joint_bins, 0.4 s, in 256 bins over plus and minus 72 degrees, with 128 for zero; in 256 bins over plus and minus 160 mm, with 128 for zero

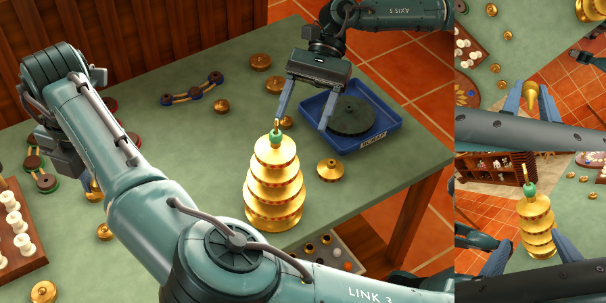R joints 47 54 -49 104 -61 65 -63, 431 -119 185, -6 86 -50, 100 7 0, 70. L joints 113 25 -112 55 114 -93 123, 592 224 295, -1 0 -100, -99 -11 1, 27. Torso joints 380. Base. Camera 195 504 891, 35 -54 -77, -87 -49 -5

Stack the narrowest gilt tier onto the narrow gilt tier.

106 140 131 128 135 123 103 161 128 128 128 128 128 128 128 0 128 128 128 128
